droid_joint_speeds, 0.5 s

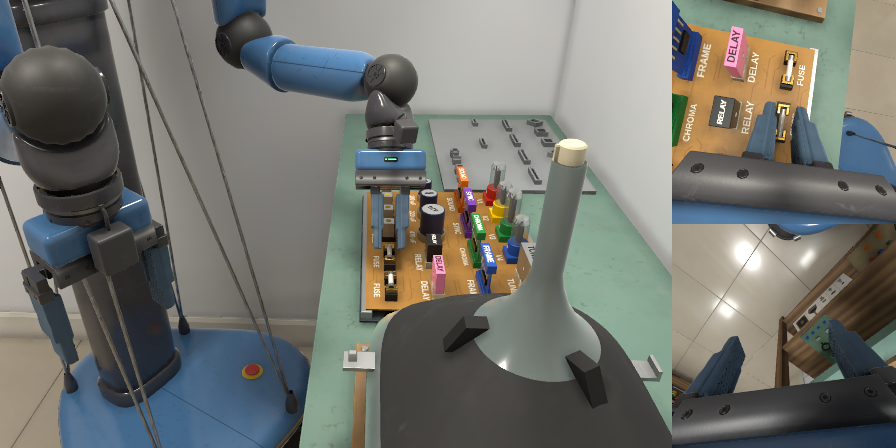R joints 17 -9 121 0 -113 -9, 357 -301 862, 0 0 -100, 14 99 0, 94. L joints -10 -4 98 28 -72 126, 473 48 803, 29 -50 -82, -87 -50 0, 21. Torso joints 698. Base. Camera 782 -547 1221, -48 72 -51, 84 55 -2

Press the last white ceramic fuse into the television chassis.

[0.00, 0.00, 0.00, 0.00, 0.00, 0.00, 0.00, 0.26, -0.15, 0.53, -0.09, -0.56, -0.04, 0.35, 0.000, 0.000, 0.000, 0.000]
